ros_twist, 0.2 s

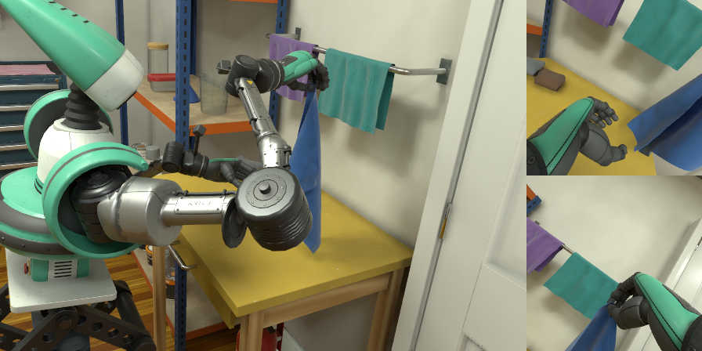R 530 -85 1309, 76 17 -62, 61 13 78, 0, tips 16 45 122, 21 56 125, 4 54 124, -12 51 122, -27 53 109. L 467 35 1022, 49 -76 -42, -84 -54 0, 46, tips 15 -17 124, 21 -77 126, 4 -77 125, -13 -78 122, -28 -79 109. Base. Camera -88 -944 1515, 47 80 -38, 87 -48 7

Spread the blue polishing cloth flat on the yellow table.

right_twist: {linear: {x: 0.000, y: 0.000, z: 0.000}, angular: {x: 0.00, y: 0.00, z: 0.00}}
right_gripper: {position: 0.000}
right_thumb: {thumb_x: 0.000, thumb_y: 0.000, thumb_z: 0.000}
right_index: {index_x: 0.000, index_y: 0.000, index_z: 0.000}
right_middle: {middle_x: 0.000, middle_y: 0.000, middle_z: 0.000}
right_ring: {ring_x: 0.000, ring_y: 0.000, ring_z: 0.000}
right_little: {little_x: 0.000, little_y: 0.000, little_z: 0.000}
left_twist: {linear: {x: -0.013, y: -0.106, z: -0.037}, angular: {x: 0.02, y: -0.02, z: 0.51}}
left_gripper: {position: 0.046}
left_thumb: {thumb_x: 0.000, thumb_y: 0.000, thumb_z: 0.000}
left_index: {index_x: 0.000, index_y: 0.000, index_z: 0.000}
left_middle: {middle_x: 0.000, middle_y: 0.000, middle_z: 0.000}
left_ring: {ring_x: 0.000, ring_y: 0.000, ring_z: 0.000}
left_little: {little_x: 0.000, little_y: 0.000, little_z: 0.000}
cmd_vel: {linear: {x: 0.000, y: 0.000}, angular: {z: 0.00}}
